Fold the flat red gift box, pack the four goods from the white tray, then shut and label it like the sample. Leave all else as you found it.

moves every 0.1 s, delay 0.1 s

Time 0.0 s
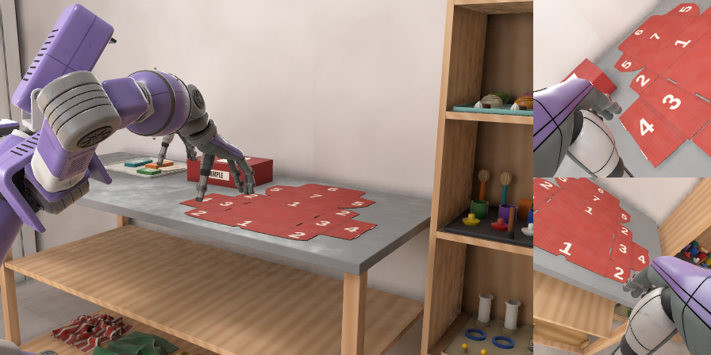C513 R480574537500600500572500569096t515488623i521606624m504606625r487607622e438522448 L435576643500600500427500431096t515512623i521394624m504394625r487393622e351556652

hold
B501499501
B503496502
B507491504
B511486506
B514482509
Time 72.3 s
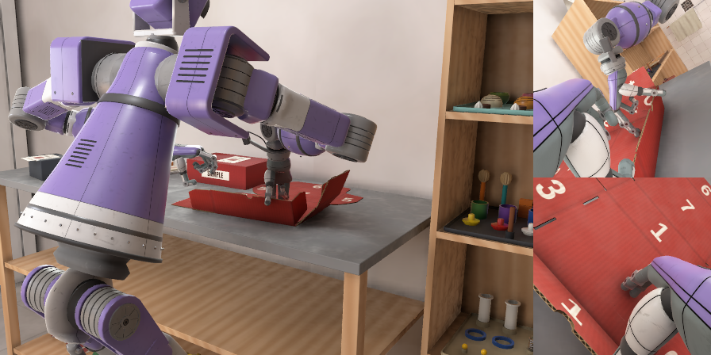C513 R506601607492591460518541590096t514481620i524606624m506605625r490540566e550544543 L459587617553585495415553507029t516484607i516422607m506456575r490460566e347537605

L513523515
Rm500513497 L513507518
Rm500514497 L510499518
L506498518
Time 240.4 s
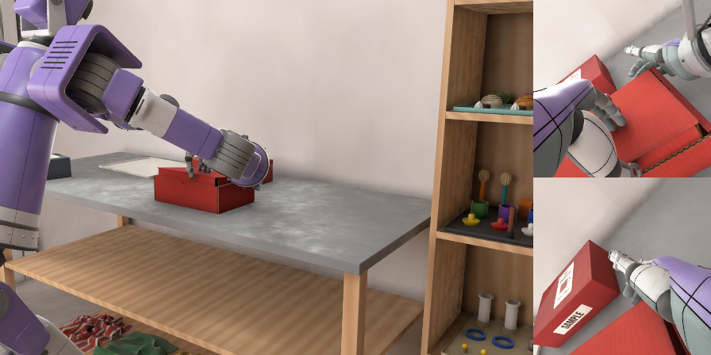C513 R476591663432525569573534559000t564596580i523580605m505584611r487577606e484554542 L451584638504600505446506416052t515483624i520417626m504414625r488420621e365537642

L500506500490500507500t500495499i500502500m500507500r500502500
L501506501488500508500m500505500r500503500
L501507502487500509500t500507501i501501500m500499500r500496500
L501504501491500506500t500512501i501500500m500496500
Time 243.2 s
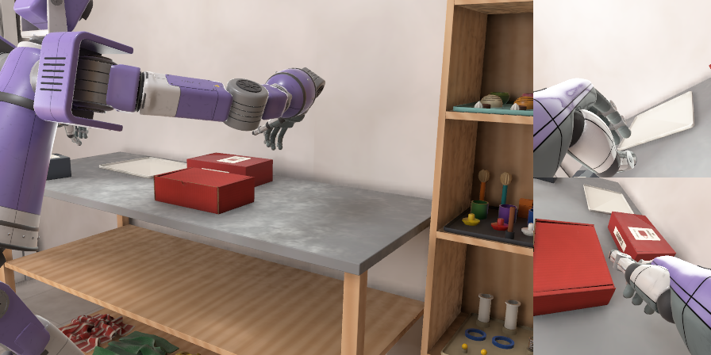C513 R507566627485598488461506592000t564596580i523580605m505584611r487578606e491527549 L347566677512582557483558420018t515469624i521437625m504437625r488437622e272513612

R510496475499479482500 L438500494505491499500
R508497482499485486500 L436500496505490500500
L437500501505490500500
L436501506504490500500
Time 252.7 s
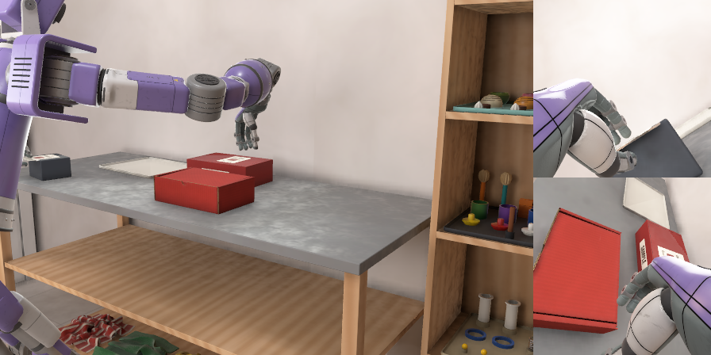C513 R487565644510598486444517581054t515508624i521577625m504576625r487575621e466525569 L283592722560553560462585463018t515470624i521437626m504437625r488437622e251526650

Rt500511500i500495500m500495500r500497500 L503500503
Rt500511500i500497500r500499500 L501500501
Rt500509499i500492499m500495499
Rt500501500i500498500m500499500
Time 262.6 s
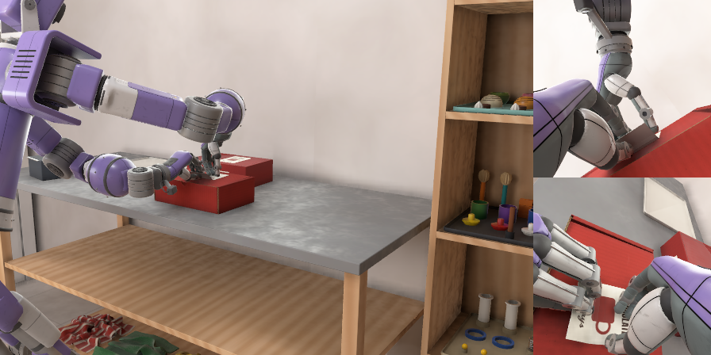C513 R460587653510599488441516579027t516525624i521566624m504568624r488570621e463538569 L451587644544553573473585455000t515459623i521447625m504447625r488447621e355574632

Rm500503502 Lt500493498i500504498m500502499
R502509497i500507502 Lt500498500i500501500m500501500
Ri500508502 Lt500501500i500499500m500499500r500499500
Ri500509502m500504502 Lt500501500i500498500m500498500r500498500
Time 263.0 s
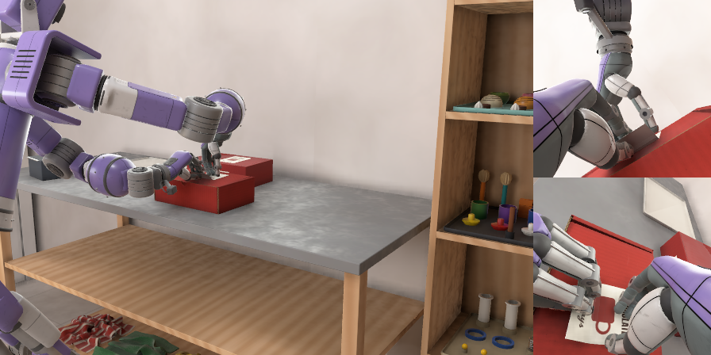C513 R460587653510599488441516579027t516525624i521566625m504568625r488570621e463538569 L450587644544553573473585455000t515459624i521447625m504447625r488447621e355574632

Lt500502499i500498500m500497500r500497500
Ri500510502 Lt500502499i500497500m500497500r500497500
Ri500511502 Lt500505499i500494500m500493500r500494500
Rm499504502 Lt499506500i500494500r500494501
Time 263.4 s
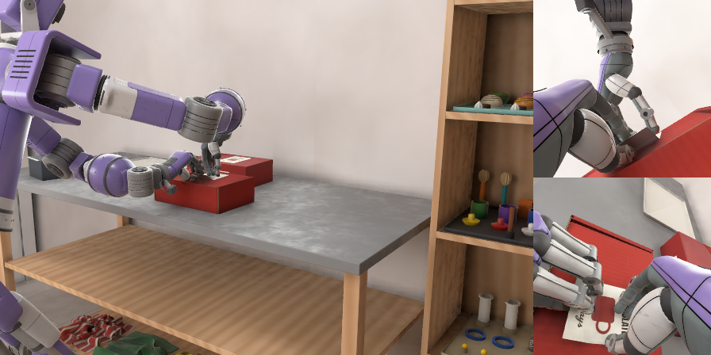C513 R460587653510599488441516579028t516525624i521566625m504568625r488570621e464538569 L450587644544553573473585455004t516463624i521444625m504444625r488444621e355574632

Ri500512502m499505502 Lt499507501i500495501r500495501
Lt499508501i500497501
Ri500513502 Lt499508501
Lt499509501r500499500
Ri500514502 Lt499509502
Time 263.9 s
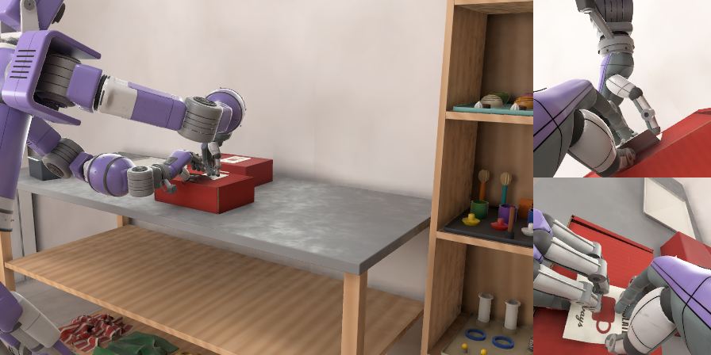C513 R460587653510599488441516579028t516525624i521567625m504569625r488570621e464538569 L450586644544552573473585455013t515466623i521438625m504438625r488438622e355574632

Ri501514502m500505502 Lt499510502
hold
Ri501515502 Lt499510502
L499501498t499510502
L498499496t499511502
Ri501516502 L496498493t499510502
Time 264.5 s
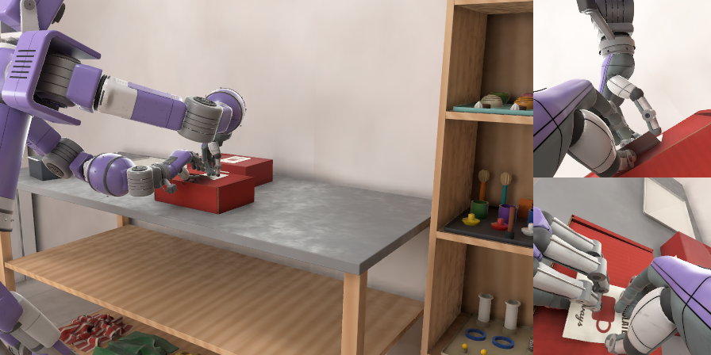C513 R460587653510599488441516579029t516525624i521567625m504569625r488570621e464538569 L450586644544552573473585455015t515468624i521438625m504438625r488437622e355574632

L494498491
Ri500516502 L494498492
L495498492t499504501
Ri500516502 L494497491t499502500
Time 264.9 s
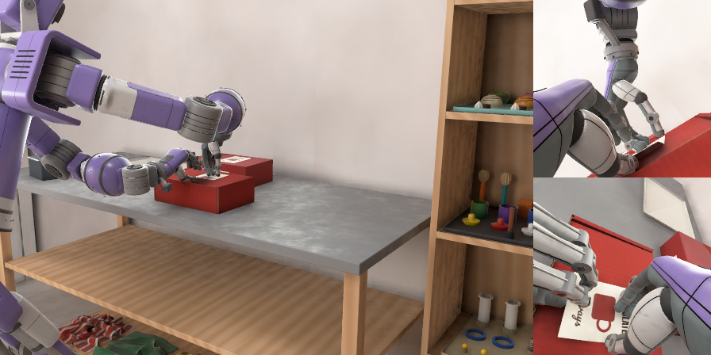C513 R460587653510599488441516579030t516525624i521568625m504570625r488570621e464538569 L448584640544553573473585455021t515474625i521438625m504438625r488437622e354575632

L492496489t500499500
Ri501517502 L488495483t501494499
Rm500503502 L485495478t501493499e490512485
L490498485e491511486
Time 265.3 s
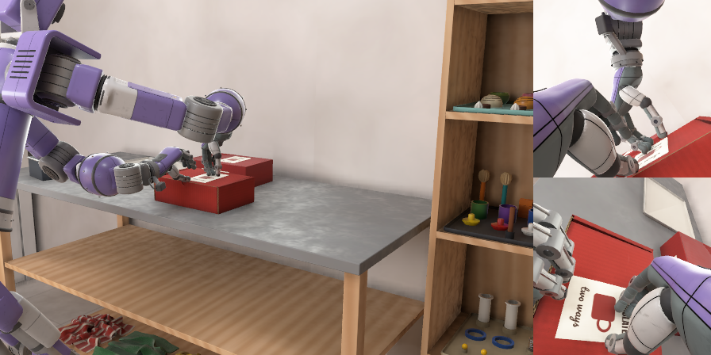C513 R460587653510599488441516579030t516525624i521568625m504570625r488570621e464538569 L444582634544553573473585455022t514475625i521438625m504438625r488437622e353577630

Rm499502502
Ri500516501
hold
Rm499502502 Lt500499500
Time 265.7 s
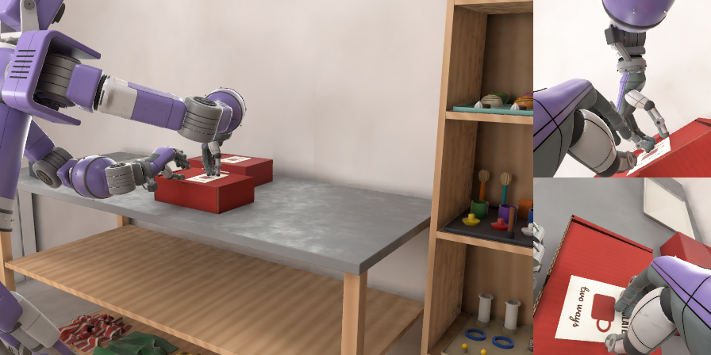C513 R460586653510599488441516579030t516525624i521569626m504570626r488570621e464538569 L441582630544553573473585455016t515470625i521438625m504438625r488437622e351580626

hold
Rm500502501
Ri501515501 L502500502
hold
Ri501514501
hold
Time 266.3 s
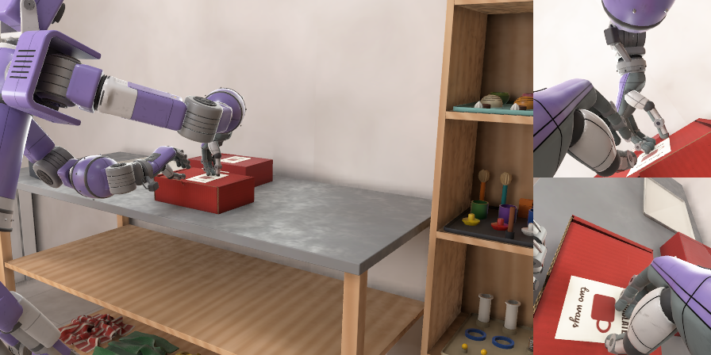C513 R460587653510599488441515579031t516525624i521571625m504570626r488570621e464538569 L442581630544553573473585455016t515469625i521438625m504438625r488437622e351580627

hold
R504508503i500513501 L483500515500507500500
R505507506m500502501 L465498529500514500500
R499507498 L457496536500517500500e439494560
R491507485i499510501 L459495535500517500500e438483557
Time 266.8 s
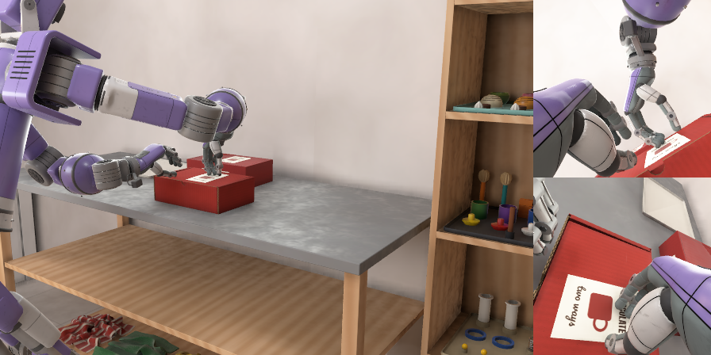C513 R461586654510599487441516579031t516525624i521572625m504570626r488570621e463538571 L432581637553553566467585459016t515469625i521438625m504438625r488437622e340581637

R485507475m500501500 L461496534500515500500e438477549
R483507472i501505502 L462496534500512500500e440472539
R483507472i502503501m500499499 L461496536500511500500e439466533
R484507475i502501501m500499499 L462497537500511500500e439461527
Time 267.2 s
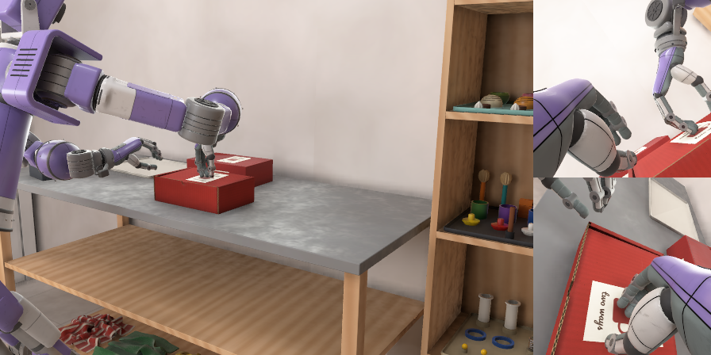C513 R455586645511599488441516579035t516525624i519578626m504571626r488570621e465538561 L415578652566553553458585467016t515469625i521438625m504438625r488437622e312571658

R490508483i502498500m500499499 L463497536500511500500
R496506490i502496500 L465497534500510500500
R499498494i502495500 L478499522500506500500
R502489495i502494500 L493500507
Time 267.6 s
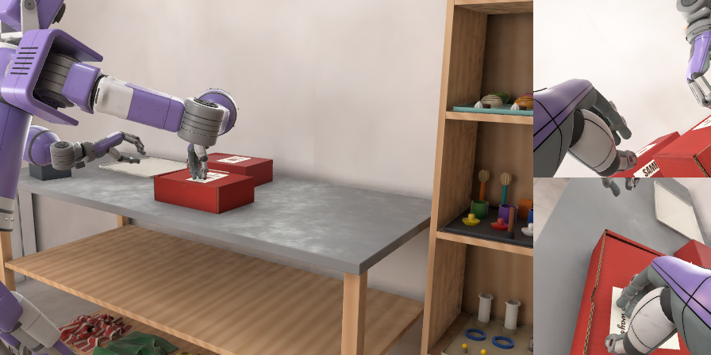C513 R452586639510599488441516579033t516525624i521576627m504570625r488570621e466538555 L399577666574553542454585474016t515469625i521438625m504438625r488437622e286554666

R516482489499500500500i500495499 L500500501500500500500
R529481480
R535482475i499498499
R536482474
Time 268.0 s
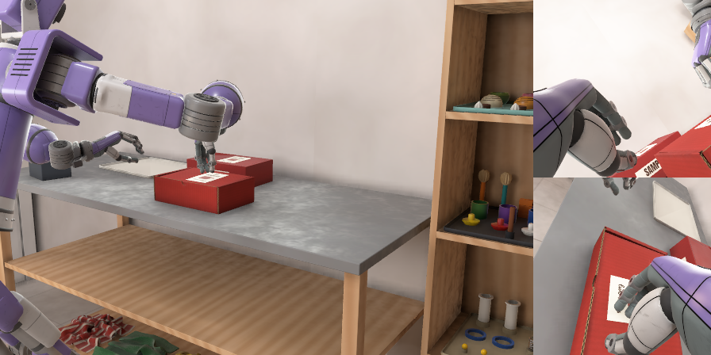C513 R460579633510599486441517579030t516525624i522570626m504570625r488570621e467535551 L398577666574553541454585474016t515469625i521438625m504438625r488437622e283552666

R536482474e502486482
R535482475e502486485
R535482475
R534483476
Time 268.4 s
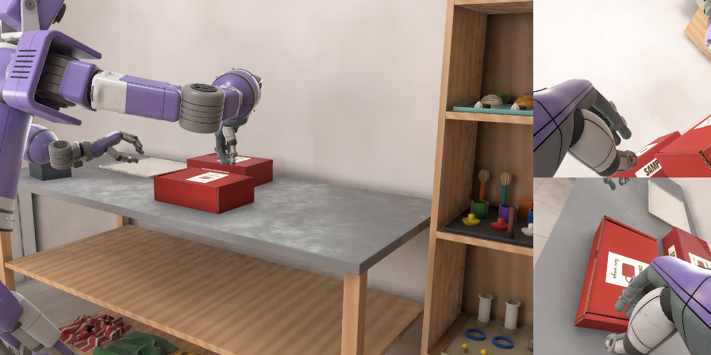C513 R476571622510599486441517579030t516525624i521569625m504570625r488570621e469529543 L398577666574553541454585474016t515469625i521438625m504438625r488437622e283552666

R535482476 L500500500
R533484477
R519491486
R507497495
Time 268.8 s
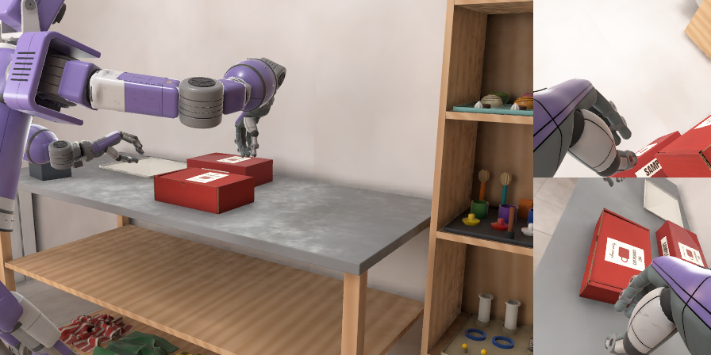C513 R491564613510599486441517579030t516525624i521569625m504570625r488570621e469526539 L398577666574553541454585474016t515469625i521438625m504438625r488437622e283552666

hold
hold
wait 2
L500500499
hold
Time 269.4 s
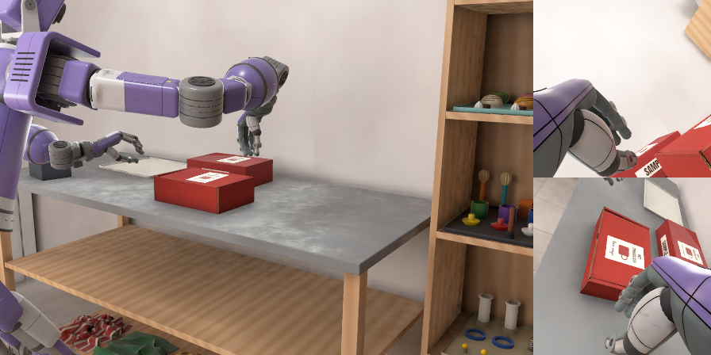C513 R491564612510598486441517579030t516525624i521569625m504570625r488570621e469525539 L398577666574553541454585474016t515469625i521438625m504438625r488437622e283552666

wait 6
L500499500
hold
hold
hold
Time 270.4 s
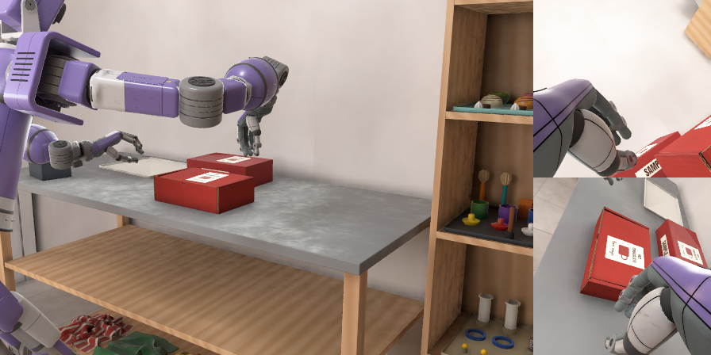C513 R491564612510598486441517579030t516525624i521569625m504570625r488570621e469525539 L398577666574553541454585474016t515469625i521438625m504438625r488437622e283552666

hold
hold
hold
hold
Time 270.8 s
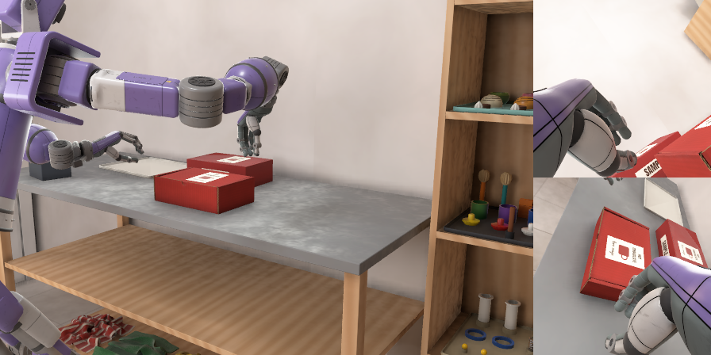C513 R491564612510598486441517579030t516525624i521569625m504570625r488570621e469525539 L398577666574553541454585474016t515469625i521438625m504438625r488437622e283552666

done
